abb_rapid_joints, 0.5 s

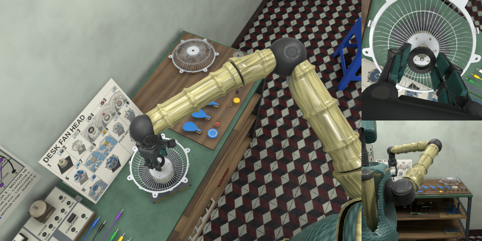R joints 118 18 72 96 -64 -80 -135, 707 85 180, 0 -1 -100, -45 90 -1, 50. Torso joints 558. Base. Camera 246 274 1201, 43 -30 -85, -71 -70 -11
MoveAbsJ [117.9,18.3,71.9,95.9,-64.4,-80.0,-135.4], vmax, fine, tool0;
g_MoveTo 50.1;
Set_torso [558.4];
Set_base [0.0,0.0,0.0];

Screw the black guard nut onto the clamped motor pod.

MoveAbsJ [116.7,18.2,70.2,97.1,-65.9,-77.4,-134.8], vmax, fine, tool0;
g_MoveTo 40.5;
